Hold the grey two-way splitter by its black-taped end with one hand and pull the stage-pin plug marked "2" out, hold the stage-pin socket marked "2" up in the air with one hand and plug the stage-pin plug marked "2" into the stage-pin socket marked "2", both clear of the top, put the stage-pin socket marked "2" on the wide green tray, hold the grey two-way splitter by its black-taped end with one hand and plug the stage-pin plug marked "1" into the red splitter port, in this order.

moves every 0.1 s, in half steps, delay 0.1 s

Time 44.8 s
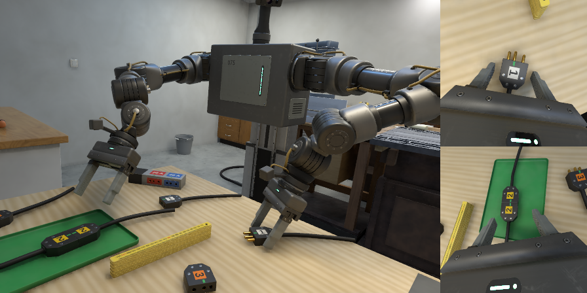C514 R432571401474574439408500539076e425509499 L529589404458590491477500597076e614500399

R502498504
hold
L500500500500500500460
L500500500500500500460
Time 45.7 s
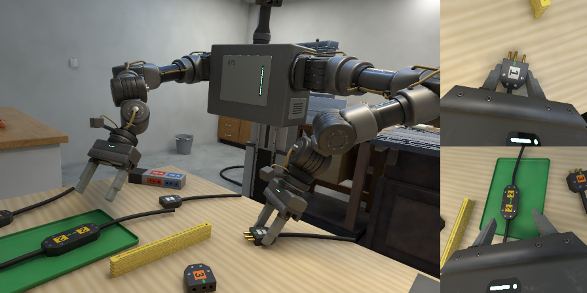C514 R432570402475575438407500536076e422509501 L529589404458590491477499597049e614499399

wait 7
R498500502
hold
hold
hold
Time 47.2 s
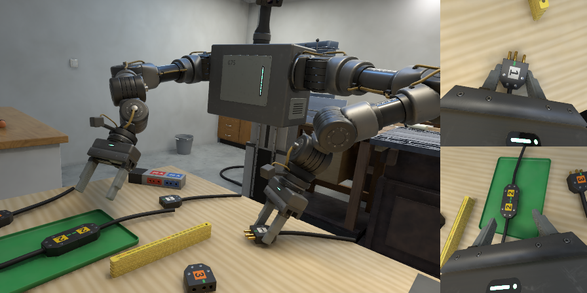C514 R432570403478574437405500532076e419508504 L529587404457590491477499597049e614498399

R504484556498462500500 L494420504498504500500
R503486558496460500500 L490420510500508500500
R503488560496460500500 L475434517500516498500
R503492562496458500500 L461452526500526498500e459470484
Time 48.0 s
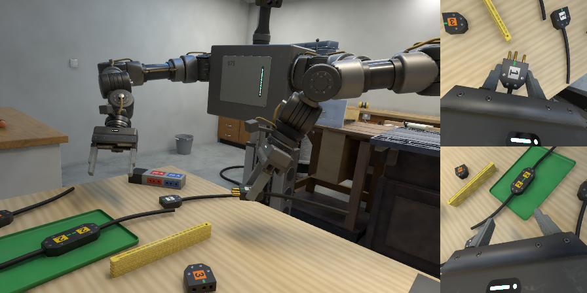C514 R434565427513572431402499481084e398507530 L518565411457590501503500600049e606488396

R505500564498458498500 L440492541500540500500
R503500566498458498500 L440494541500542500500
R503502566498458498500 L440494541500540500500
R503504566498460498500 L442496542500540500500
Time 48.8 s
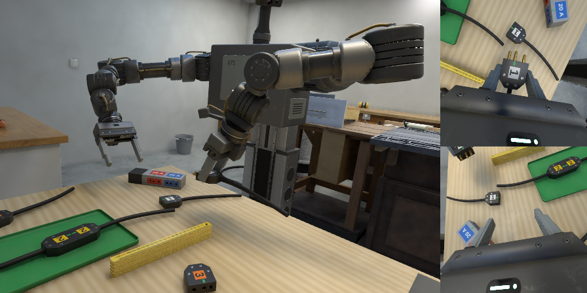C514 R435566453551568447428500431084e390505551 L494563427465590525557500582049e575484392

R501510566498460496500 L442498540500540500500
R501512566500460496500 L444500540500540500500
R501516566500460498500 L442502540500540500500
R501518564500460498500 L442502538500540500500
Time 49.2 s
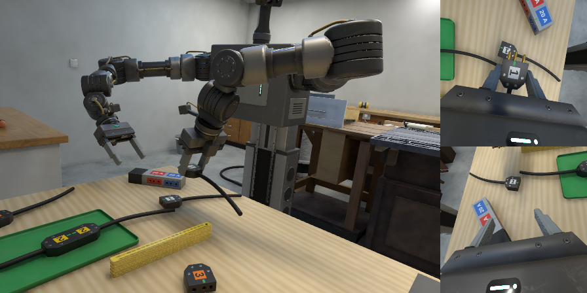C514 R436568467565566463450500413084e389503555 L482563436474590534578499562049e558484394

R501522560500460498500 L444502538500538500500
R502524554500464496500 L444502538500540502500e410484540
R500520540500472498500 L444504538498540502500e412486542
R501514528500482498500 L444506538498540502500e410490550
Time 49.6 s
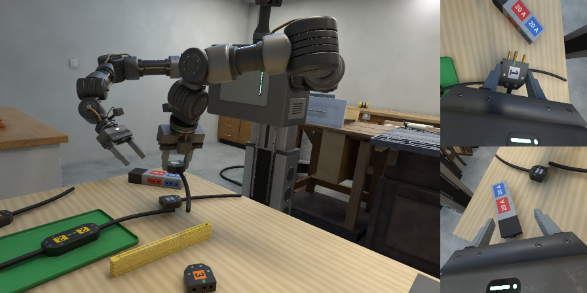C514 R436572479574565481475500403084e389501553 L470563443484590540593499538049e540482401

R499506512500490500500 L444508538500540500500e409494556
L444510536500538500500e411492564
L444512536498538500500
L448518534498538500500
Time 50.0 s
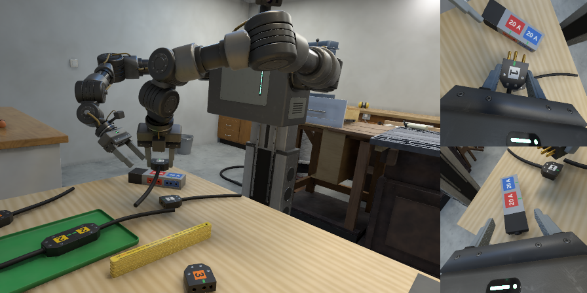C514 R436574483576564488484500401084e390500550 L459565451496590543599499510049e521480412

L457528528500532500500
L467540521500524502500
R502500500 L483540511500514502500
L494532504
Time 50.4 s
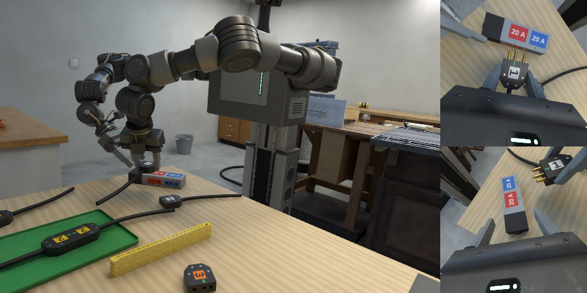C514 R436574483576564488484500401084e390500550 L449571457506590543599499487049e506482426

L500518500
L500506500498500500500
hold
hold
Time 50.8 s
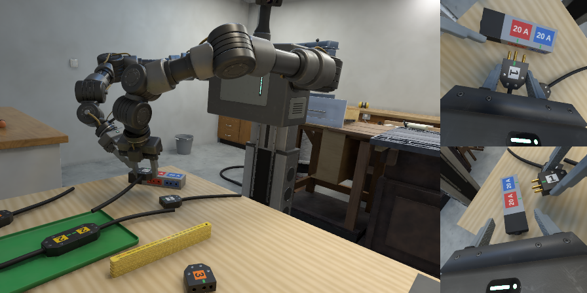C514 R436574483576564488484500401084e390500550 L449575457507590542599500484049e504485428

hold
R504510500 L502514500502502500500
R508524500 L502530504
R512540499 L502548510
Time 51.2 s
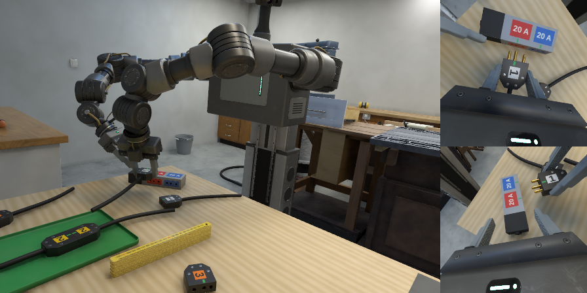C514 R436575483576564488484500401084e390500550 L449576457507590542599500484049e503486429

R514548499500502500500 L501554512500502502500
R514546499 L503544514
R512540499 L503526512
R510528498 L502510508
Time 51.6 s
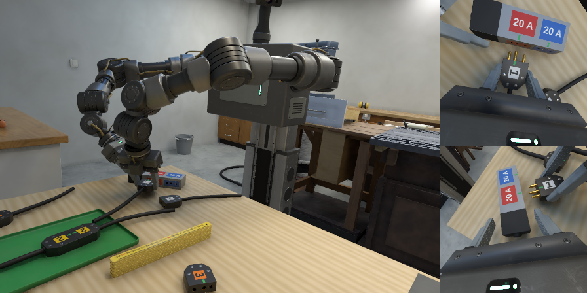C514 R439584483576564487483500401084e391506549 L449586459508590543598500482049e502493430

R506520500
hold
hold
R502500500
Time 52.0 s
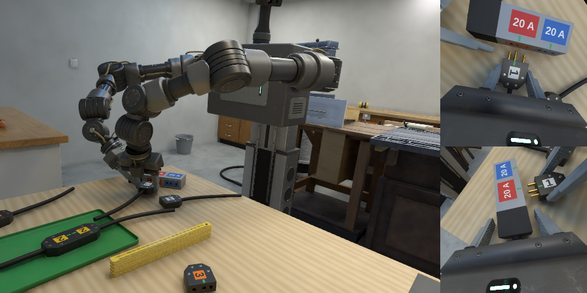C514 R440588482576564487483500401084e392509548 L449588461507590543598500482049e502494430

R502500500500500500460
R502500500500500500460
R500500500500500500460
R500500500500500500460
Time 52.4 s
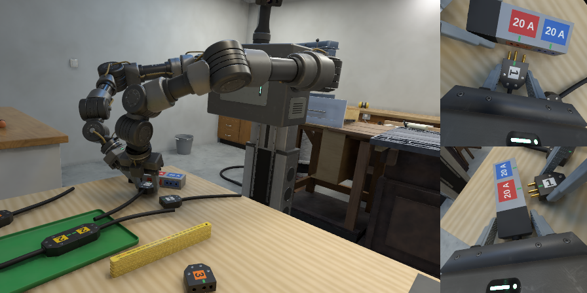C514 R440588482575564487483500401061e392509548 L449588460507590543598500482049e502494430

R500500500500500500460
R500500500500500500490
R500500500500500500490
R500500500500500500490
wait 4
L502500508500500498500
L503500514
L503500516
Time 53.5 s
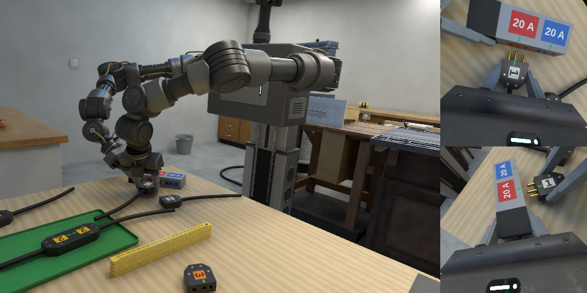C514 R440588482576564487483500401056e392509548 L449588461508590543598500482049e502494430

L502500510
R500500498 L502500510502500500500
R500500496500502500500 L503498514
R498500492498506500500 L503498516502500500500
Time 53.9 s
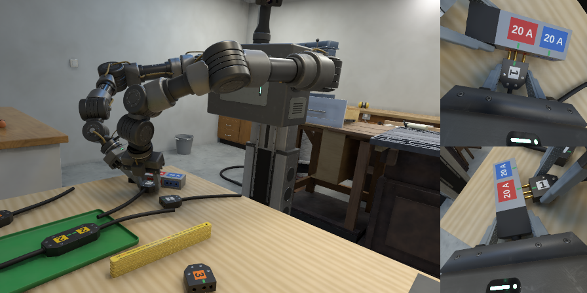C514 R440588482576564487483500401056e392509548 L450588464508590543598500482049e502495431

R499500488498510500500 L505500518502500498500
R497500484498512500500 L505500522504500498500
R495500480496516500500 L505500528506502498500
R493500476496518500500 L505500528508502498500
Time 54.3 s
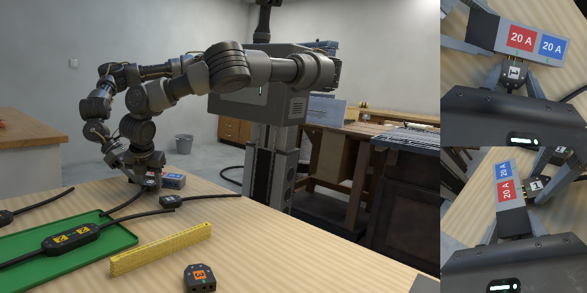C514 R440588482575564485481500402056e392509548 L450588466508590543599500484049e502495430

R493498472494520502500 L507500532
R493498470494520502500 L506500536
R493498468492520502500 L506500540510502498500
R495498470492518502490 L504500538
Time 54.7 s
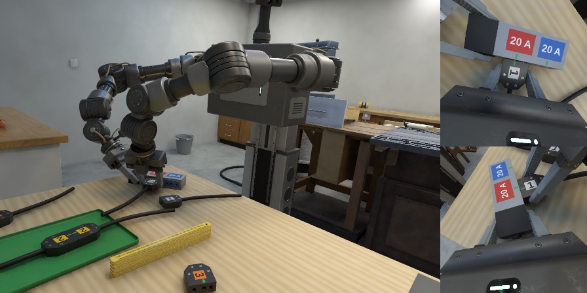C514 R440588481575564483477501403059e392510550 L451587467508590543599499484049e502495430

R495498470492516504490 L504500538
R495498470492516502490 L502500536
R497498474492512502500
R499498486494502502500 L501502522506506500500
